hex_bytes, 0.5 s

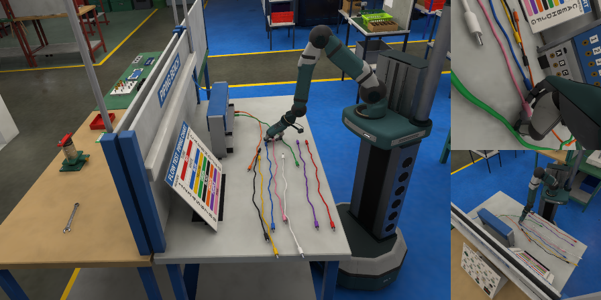R 171 967 1496, -7 93 35, -98 0 -18, 9, tips 17 29 106, 18 64 107, 6 43 74. Base. Camera 964, -5 55 83, 100 9 0

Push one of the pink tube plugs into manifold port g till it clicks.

8018037F7800800800F607FA8387F67FE7BA801800800800800800800
